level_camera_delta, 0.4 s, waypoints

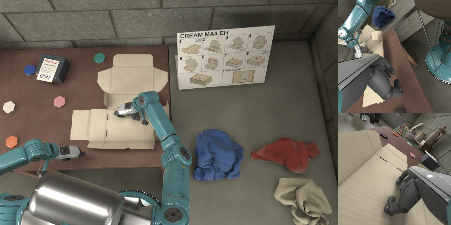R -195 1386 441, -1 99 -11, -99 1 16, 25, tips 17 19 106, 17 75 107, 6 44 74. L -419 1329 243, -13 99 -2, -95 -13 -29, 10, tips 18 -29 106, 18 -64 107, 6 -43 74. Base. Camera 1384, 0 95 32, 100 0 0

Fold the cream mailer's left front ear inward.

R501510499499500499501t499500501i499501501m500500500 L516548510497513505501t500501500i499499500m500500500 B500500500
